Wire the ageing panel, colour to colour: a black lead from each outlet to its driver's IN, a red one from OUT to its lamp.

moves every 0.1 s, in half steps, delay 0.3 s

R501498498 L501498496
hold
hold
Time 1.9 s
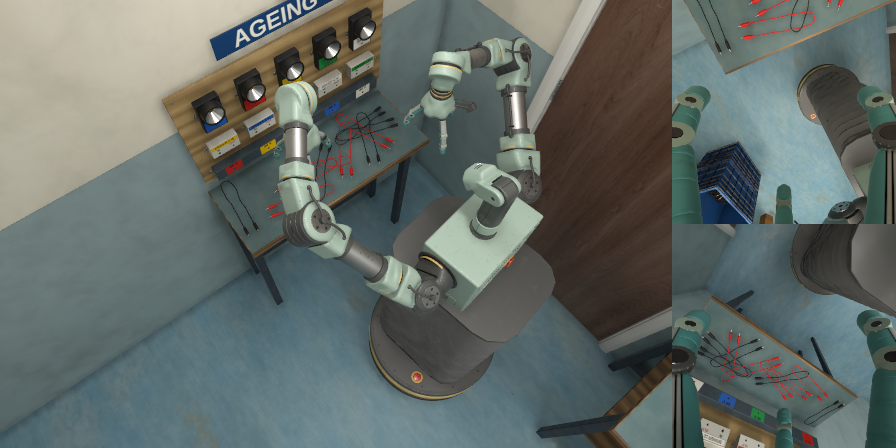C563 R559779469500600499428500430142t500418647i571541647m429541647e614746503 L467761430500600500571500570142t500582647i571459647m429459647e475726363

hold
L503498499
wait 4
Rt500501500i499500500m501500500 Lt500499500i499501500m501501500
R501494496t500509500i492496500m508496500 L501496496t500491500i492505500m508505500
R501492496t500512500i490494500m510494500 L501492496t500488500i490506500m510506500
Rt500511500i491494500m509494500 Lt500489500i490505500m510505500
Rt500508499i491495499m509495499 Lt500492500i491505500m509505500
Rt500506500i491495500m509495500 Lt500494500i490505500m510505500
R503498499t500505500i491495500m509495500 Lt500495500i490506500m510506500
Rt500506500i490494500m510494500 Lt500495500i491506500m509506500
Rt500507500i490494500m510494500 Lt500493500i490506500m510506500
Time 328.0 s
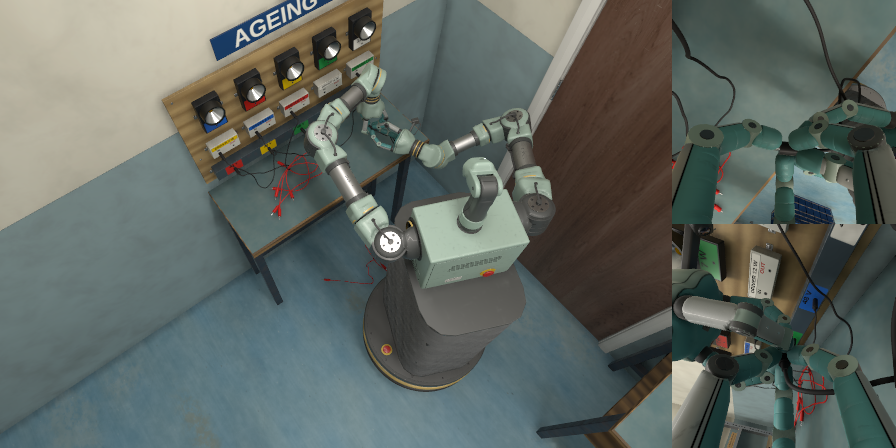C563 R521837514413495550485598484007t500489646i510506646m490506646e637816497 L516838518500600500599500514016t500515631i513495631m483491634e476779460

hold
Rt500508496i490493494m510494495 Lt500502501
Lt500500501m501500500
Ri489493494m510494494 L498496499t500499501
L491492501t500498501
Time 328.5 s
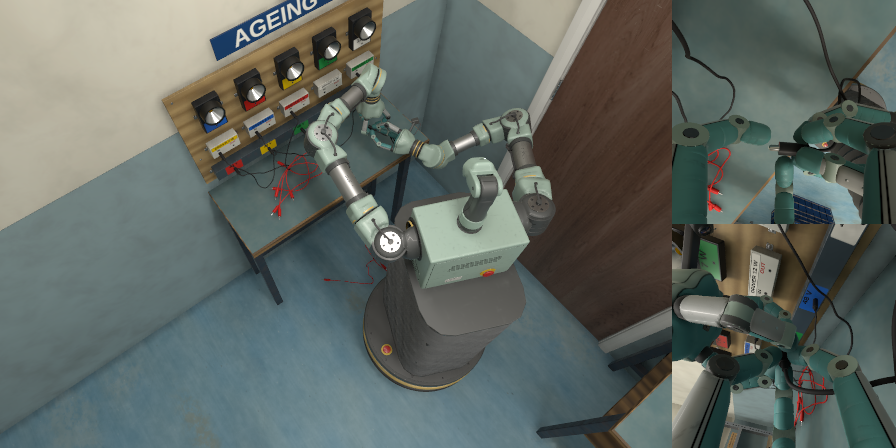C563 R521837514413495550485598484007t500489646i510507647m490506646e637816497 L516838518500600500599500514032t500527632i520489632m479488632e477779460

L486482504t500498500
L485466502t500497500
L488452492
L492440479503502499500
L483448455504504495500t500499499
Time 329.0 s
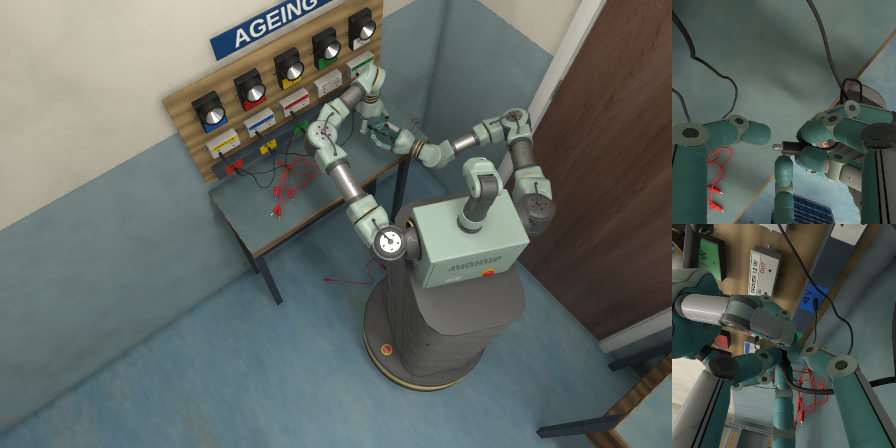C563 R521837514413495550485598484007t500489646i510506647m490506646e637816497 L515837519500600500599500514031t500525633i520489632m480488632e476779459

L461468431507506490500
R494494500503502499500 L438494403511510487500
R480488502503506497500 L425512384513512485500
R457476510506516494500 L424522369514514483500
R431460518508528488500e396466503 L428526362514512483500
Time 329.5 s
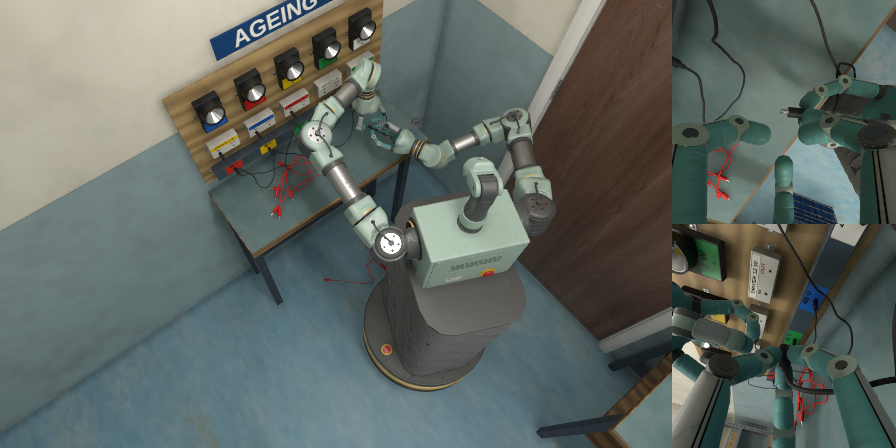C563 R521837514413495550485598484007t500489646i510506647m490506646e637815497 L510827511503600502599497511029t500523632i520489632m480488632e465774449

R405448529511540485500 L431526359514512481500
R384436535512548481500 L434526358514514483500
R380440542512548481500 L432528357514514483500
R386444548512542483500 L433532359516514484500
R405460554509530486500 L434536362516512484500
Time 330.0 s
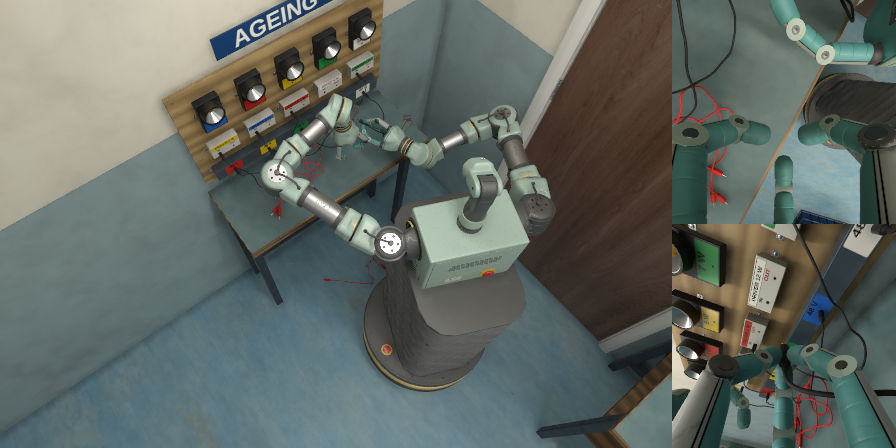C563 R508830519423498563490599492007t500489646i510506647m490506646e615810497 L494832484516598513599484501029t500523632i520489632m480488632e440785418

R428472555505518491500 L436540363516512484500
R453486548503510497500 L438540365515512486500
R473492538 L441540368515512486500
R486496523 L449534388514510488500
Re487494496 L461526412511508491500e538542378
